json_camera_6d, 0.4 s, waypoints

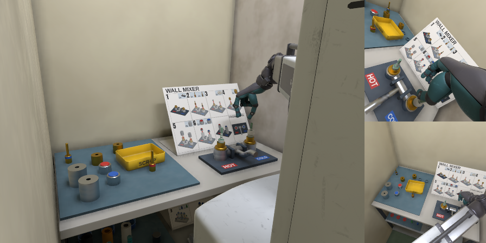R 247 -27 1009, -2 96 28, -79 -19 58, 31, tips 15 25 122, 24 70 123, 6 71 123, -9 31 78, -18 32 69. Base. Camera 433, 2 -96 -28
{"arm": {"position": [0.247, -0.027, 1.009], "rotation": [-0.611, 0.211, -0.763, -0.792, -0.187, 0.582], "gripper": 0.031, "thumb": [0.015, 0.025, 0.122], "index": [0.024, 0.070, 0.123], "middle": [0.006, 0.071, 0.123], "ring": [-0.009, 0.031, 0.078], "little": [-0.018, 0.032, 0.069]}, "base": [0.000, 0.000, 0.000]}

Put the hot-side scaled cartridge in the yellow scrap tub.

{"arm": {"position": [0.153, -0.001, 0.966], "rotation": [-0.611, 0.210, -0.764, -0.792, -0.188, 0.581], "gripper": 0.031, "thumb": [0.015, 0.025, 0.122], "index": [0.024, 0.070, 0.124], "middle": [0.006, 0.071, 0.123], "ring": [-0.009, 0.032, 0.077], "little": [-0.018, 0.033, 0.070]}, "base": [0.000, 0.000, 0.000]}
